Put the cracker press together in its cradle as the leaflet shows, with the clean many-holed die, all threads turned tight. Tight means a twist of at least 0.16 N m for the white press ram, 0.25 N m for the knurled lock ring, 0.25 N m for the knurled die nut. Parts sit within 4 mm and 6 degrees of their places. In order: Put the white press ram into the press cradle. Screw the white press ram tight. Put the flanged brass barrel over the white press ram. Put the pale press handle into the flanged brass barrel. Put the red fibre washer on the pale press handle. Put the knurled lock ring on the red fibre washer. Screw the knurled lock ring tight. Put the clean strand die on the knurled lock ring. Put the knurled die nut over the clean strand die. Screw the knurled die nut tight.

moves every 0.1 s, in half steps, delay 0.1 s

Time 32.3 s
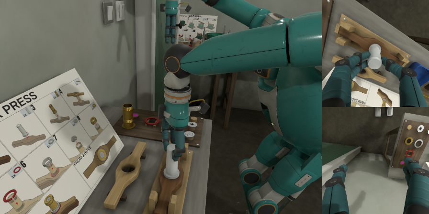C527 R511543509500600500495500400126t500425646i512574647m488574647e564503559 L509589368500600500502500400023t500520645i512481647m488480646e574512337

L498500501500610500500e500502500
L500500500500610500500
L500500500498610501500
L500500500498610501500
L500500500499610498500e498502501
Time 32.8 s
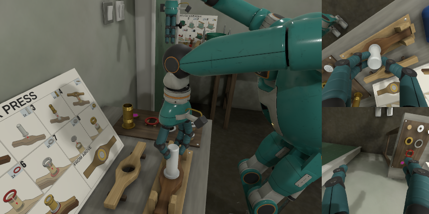C527 R511543509500600499495499400126t500425646i512574647m488574647e564503559 L509589368500600500415500448023t500520645i512481647m488480646e574513336

L500502500499608498500
L501502502498610501500
L501502502498612501500
L502500499500610500500t500491497i500507497m500506498e500502500
L500502500500608500500t500490497i500508497m500507498
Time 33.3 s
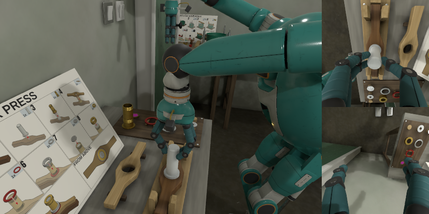C527 R511543509500600500495499400126t500425646i512574647m488574647e564503559 L509590368500600500411500546023t500520645i512481647m488480646e574514336

L500502500498610501500t500489496i500509497
L502500499498610501500t500492498i500506499m500505499e500500500
L502500499500610500500
L500502500500610500500t500491497i500507498
L500502500497610499500t500492498i500506498
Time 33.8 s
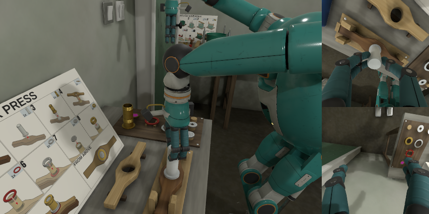C527 R511543509500600500495500400126t500425646i512574647m488574647e564502559 L509590369500600501495499600023t500521646i512481647m488480646e574515336

L502502499497608499500t500492497m500505498
L501500497500610500500t500490497i500507498m500506498e501502497
L501500497500610500500
L500500500500610500500t500489496i500509497m500507498
L500500500498610501500e499502498
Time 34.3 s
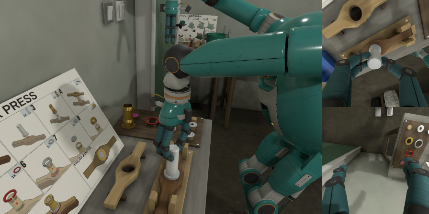C527 R511543509500600499495499400126t500425646i512574647m488574647e564502559 L510590369500600500584500555022t500520645i512481647m488480646e574516335

L499500498498610501500
L499500498500608500500t500493498i500506498m500505499
L499500498500600500500t500495498i500505498m500504499e497498499
L500500500500564500500t500498500i500502500m500501500
L498498501t500501500i500499500m500499500
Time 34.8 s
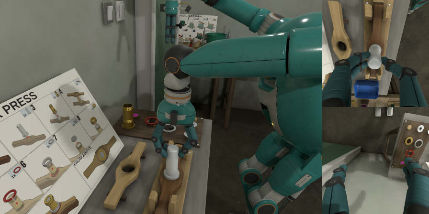C527 R511543509500600499495499400126t500425646i512574647m488574647e564503559 L510590368500600500595500470023t500521646i512481647m488480646e575516335

L498500501500492500500t500502500i500498500m500498500
L500500500500472500500t500503500i500497500m500497500
L500500500500440500500t500504500i500496500m500496500
L500500500500410500500i500495500
L500502500500398500500
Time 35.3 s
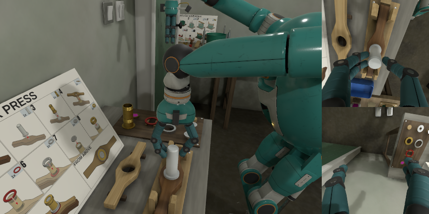C527 R511543509500600500495499400126t500425646i512574647m488574647e564503559 L509590368500600500599500511032t500526646i512476647m488476647e574517335

L500500500500394500500e498494501
L501500502503394501500m500499500
L499500503503396501500
L500502500500394500500
L500500500500394500500e498492504
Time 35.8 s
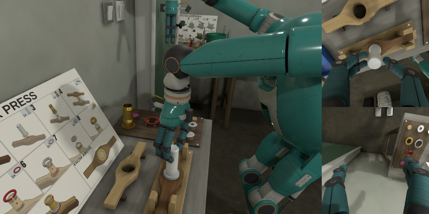C527 R511543509500600500495500400126t500425646i512574647m488574647e564503559 L509590368500600500545500589035t500526646i512474647m488475647e574516335

Re498502501 L500498500500394500500
L500498500500394500500e498494501
L502504499502394499500
L496494500501396502500
Re498502501 L502504499502396499500e499494503
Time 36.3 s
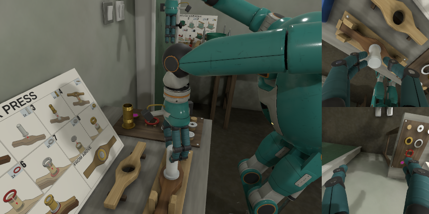C527 R511543509500600500495499400126t500425646i512574647m488574647e564502559 L509590368500600500449500586035t500526646i512474647m488475647e574515336

L500502500501394502500
L500498500501394502500
L500498500500394500500
L500500500502392499500
Re498500501 L500502500502394499500e498492504
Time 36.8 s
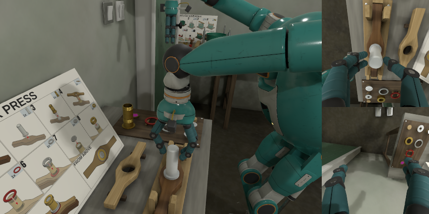C527 R511543509500600500495499400126t500425646i512574647m488574647e564503559 L509590368500600500400500503035t500526646i512474647m488475647e574514336

L499500498500396500500
L500498500500394500500
L500500500500394500500
L500502500500394500500
L500502500503394501500e500492504
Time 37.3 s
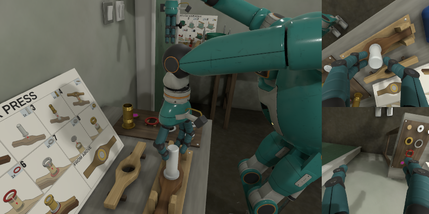C527 R511543509500600500495500400126t500425646i512574647m488574647e564503559 L509590368500600500443500418035t500526646i512474647m488475647e574513337

L502500499503394501500t500495500i500505500m500504500
L500498500500394500500t500494500i500506500m500505500
L500498500500404500500t500494500i500506500m500505500
L500500500500438500500t500499500i500506500m500505500
Li500503499m500505500
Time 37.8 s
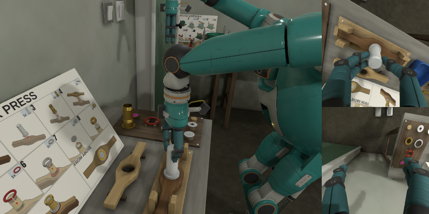C527 R511543509500600499495499400126t500425646i512574647m488574647e563503560 L509590368500600500525500403025t500522646i512480647m488479647e574512337

Lt500497499i500502499m500501500
Lt500492498i500504499m500502499
L500500500500506500500t500487496i500507498m500505498
L500500500500542500500t500482493i500512496m500511496
L500502500500582500500t500480491i500516494m500514495
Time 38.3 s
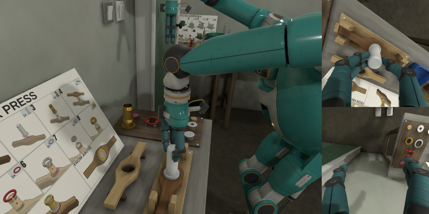C527 R511543509500600500495500400126t500425646i512574647m488574647e563503559 L509590368500600500514500401022t500520646i512480647m488480647e574512337

L500502500500598500500e500500500
L500500500500600500500t500480492i500516494m500515495
L501500502498602501500t500481492
L500500500497602499500
L500500500499602498500
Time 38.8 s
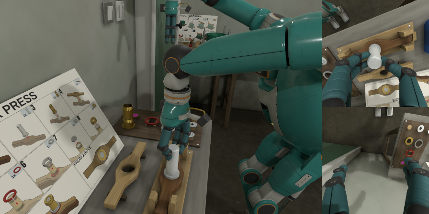C527 R511543509500600500495500400126t500425646i512574647m488574647e564503559 L509590368500600500427500431021t500519645i512481647m488481646e574513337

L500502500500598500500
L500500500498586501500e503498501
L502500499498570501500
L500500500500552500500
L500500500500540500500
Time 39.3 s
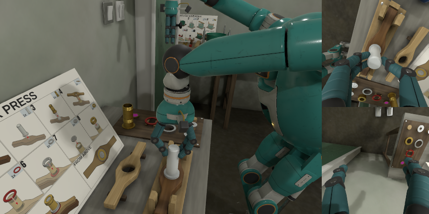C527 R511543509500600499495499400126t500425646i512574647m488574647e563503560 L509590368500600500400500497021t500519645i512481647m488481646e574514336

L500502500500534500500
L502500499500530500500
L502500499500522500500
L500500500498516501500
L500502500498512501500
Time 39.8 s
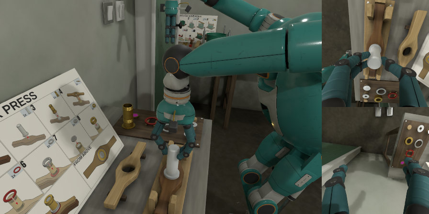C527 R511543509500600499495499400126t500425646i512574647m488574647e563503560 L509590368500600500402500521021t500519645i512481647m488481646e574514336

L500500500500498500500
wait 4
Lt500486495i500512496m500510496
L500498500t500496499i500503499m500503499
L500496500t500501500i500499500m500499500
L500492500
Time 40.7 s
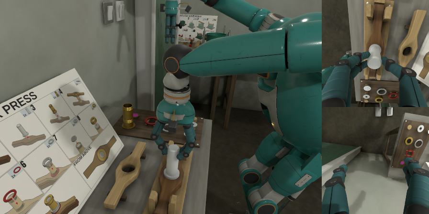C527 R511543509500600500495500400126t500425646i512574647m488574647e563503560 L509590368500600500402500520024t500521646i512480647m488480646e574514336

L500480500t500501500i500499500m500499500
L500468500t500502500i500497500m500498500
L498452501t500508500i500491500m500491500
L497440506t500513499i500490500m500489500
L487448526t500509500m500492500
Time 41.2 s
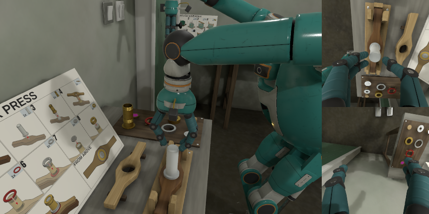C527 R511543509500600500495500400126t500425646i512574647m488574647e563503559 L509579369500600500402500520039t500529646i512472647m488472647e575511336

L473464550
L458482576
L451492597e432492562
L447496606
L444496608500498500500
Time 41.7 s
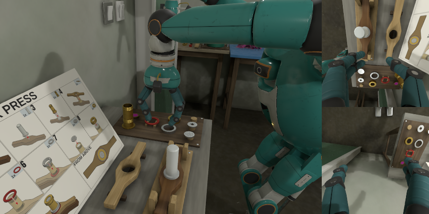C527 R511543509500600500495500400126t500425646i512574647m488574647e564503559 L498573390500600500402500520048t500533646i512469647m488469647e561509350

L444498608
L444496608
L445496607
L447498606
L449498600
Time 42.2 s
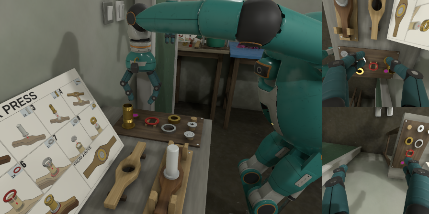C527 R511543509500600500495500400126t500425646i512574647m488574647e564503559 L483572420501600500402501520048t500533646i512469647m488469647e544513378

L451500592501500502500
L458508576
L468520562
L477534541
L484542525500500500500
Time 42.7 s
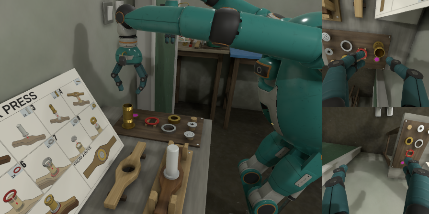C527 R511543509500600500495500400126t500425646i512574647m488574647e564503559 L473576439500600500402500520048t500533646i512469647m488469647e539520405

L493538511
L498524504
L500512500
hold
hold
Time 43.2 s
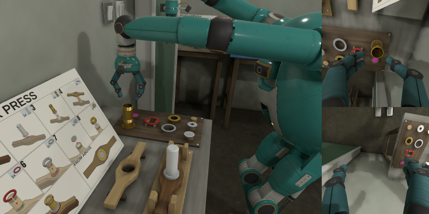C527 R511543509500600500495499400126t500425646i512574647m488574647e564503559 L472582441500600500402500520048t500533646i512469647m488469647e539524408

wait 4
L497510499
L495524498
L493540499
L494546501
L498544501
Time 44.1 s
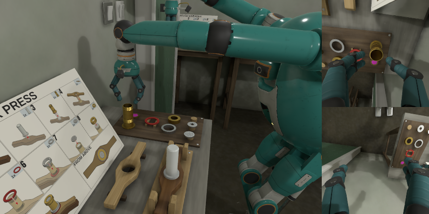C527 R511543509500600500495500400126t500425646i512574647m488574647e564503559 L471588441500600500402500520048t500533646i512469647m488469647e539529410

L500536500
L500528500
L500518500
hold
L499502498
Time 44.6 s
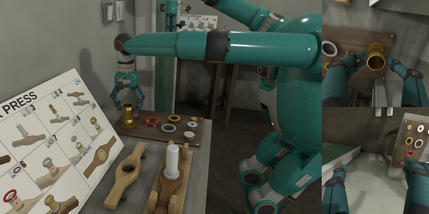C527 R511543509500600500495499400126t500425646i512574647m488574647e564503559 L471596441500600500402500520048t500533646i512469647m488469647e539533411

hold
hold
Lt500495500i500505500m500504500
Lt500494500m500505500
Lt500494500i500506500m500505500
Lt500494500i500506500m500505500
